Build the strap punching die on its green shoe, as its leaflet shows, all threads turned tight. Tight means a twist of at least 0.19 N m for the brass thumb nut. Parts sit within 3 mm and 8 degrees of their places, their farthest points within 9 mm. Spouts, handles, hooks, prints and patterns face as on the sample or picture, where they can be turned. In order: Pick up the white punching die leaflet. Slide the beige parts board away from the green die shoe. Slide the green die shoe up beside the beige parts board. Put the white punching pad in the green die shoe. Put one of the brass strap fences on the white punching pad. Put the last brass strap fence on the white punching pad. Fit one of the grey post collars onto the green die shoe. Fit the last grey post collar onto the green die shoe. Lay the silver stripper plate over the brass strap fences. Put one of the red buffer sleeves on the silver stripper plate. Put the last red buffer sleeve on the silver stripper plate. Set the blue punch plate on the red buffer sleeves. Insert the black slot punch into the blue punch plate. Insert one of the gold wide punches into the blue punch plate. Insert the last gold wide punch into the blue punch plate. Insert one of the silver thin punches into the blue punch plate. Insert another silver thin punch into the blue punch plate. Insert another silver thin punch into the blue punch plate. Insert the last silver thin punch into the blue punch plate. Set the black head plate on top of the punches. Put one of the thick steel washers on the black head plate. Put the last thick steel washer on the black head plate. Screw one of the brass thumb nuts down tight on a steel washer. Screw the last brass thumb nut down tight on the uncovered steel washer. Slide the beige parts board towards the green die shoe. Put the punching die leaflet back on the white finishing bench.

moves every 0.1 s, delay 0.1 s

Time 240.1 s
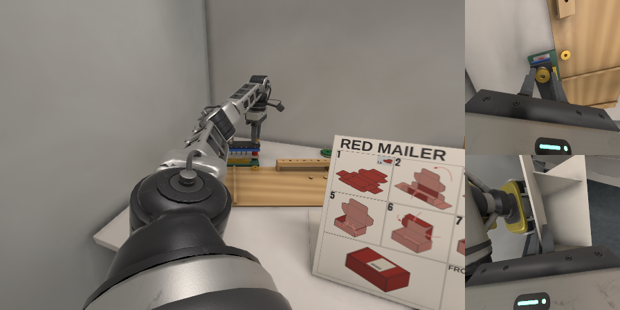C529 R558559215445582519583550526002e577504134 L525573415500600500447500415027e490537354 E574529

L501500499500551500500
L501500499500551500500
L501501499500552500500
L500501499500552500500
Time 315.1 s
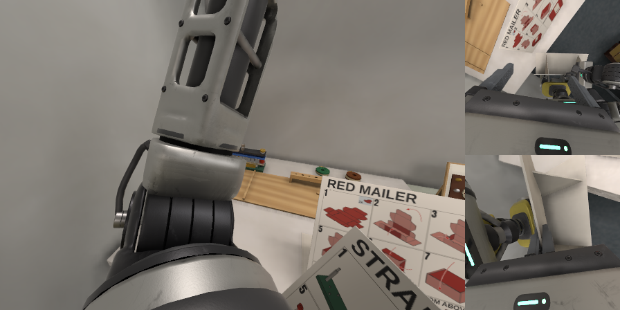C529 R549559243445582518583550526002e585497161 L573496286500600500509500400110e510469308 E574529

R499499504
hold
hold
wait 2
R500498499
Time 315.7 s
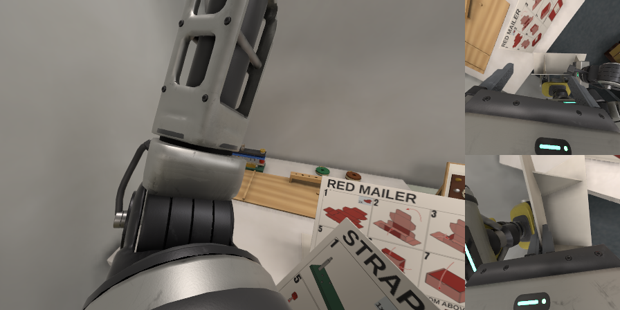C529 R548559245445582519583550526002e586497165 L573496286500600500509500400110e510469308 E574529

hold
R500499499
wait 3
B500500502
B500500507
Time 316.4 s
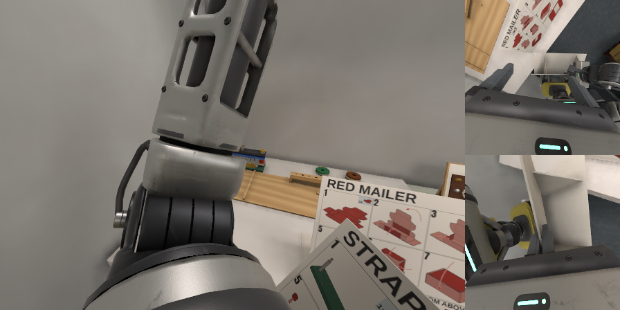C529 R548559245445582519583550526002e586497164 L573496286500600500509500400110e510469308 E574529

B500500515
B500500523
B500500530
B500500538
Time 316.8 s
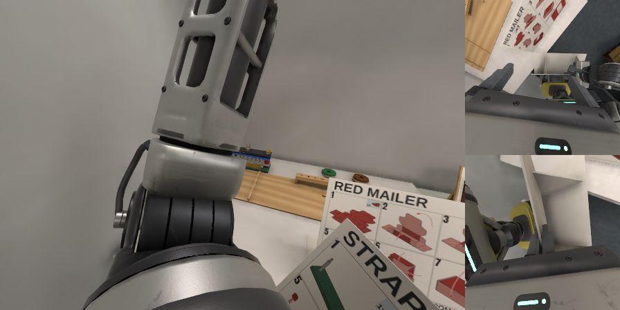C529 R548559245445582519583550526002e586497164 L573496286500600500509500400110e510469308 E574529

L499499501 B500500545
B500500551
B500500557
B500500563
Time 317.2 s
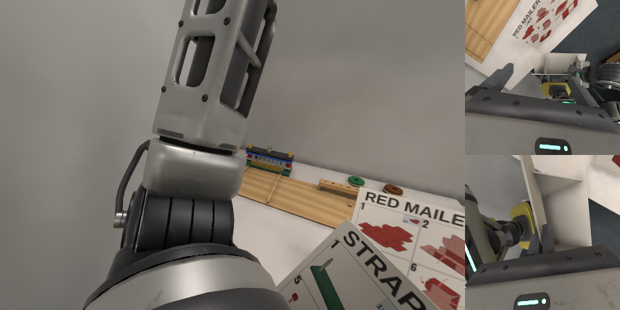C529 R548559245445582519583550526002e585497164 L572496287500600500509500400110e510469308 E574529

R500498501 B500500568
B500500573
B500500577
B500500580
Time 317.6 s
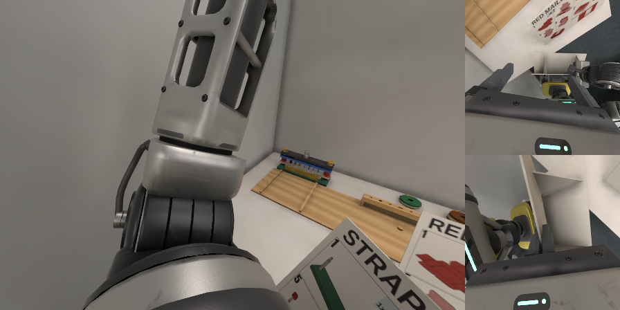C529 R549559245445582519583550526002e585497165 L572496287500600500509500400110e509469308 E574529

L499500500 B500500581
B500500583
B500500584
B500500585
